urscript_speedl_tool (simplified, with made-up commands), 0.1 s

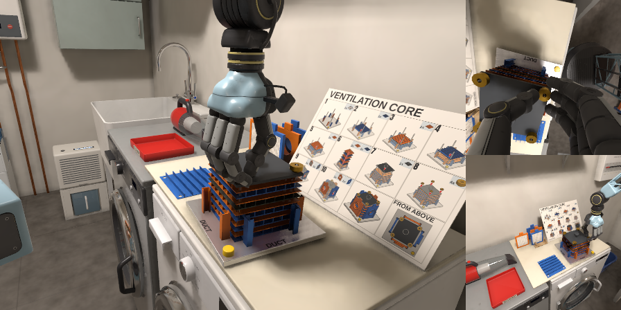R 24 223 515, 1 100 0, -81 1 -59, 20, tips 0 -20 176, 30 14 176, 0 23 179, -30 14 177. Base. Camera 402, 1 36 93, 100 -3 0

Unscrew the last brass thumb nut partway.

speedl(in_tool([-0.002, 0.000, -0.022, 0.00, 0.00, 0.00]), a=5)
rq_move(244)
set_thumb([0.000, -0.035, 0.010])
set_index([0.000, 0.000, 0.000])
set_middle([0.000, 0.050, 0.015])
set_ring([0.000, 0.000, 0.000])
set_base([0.000, 0.000, 0.00])
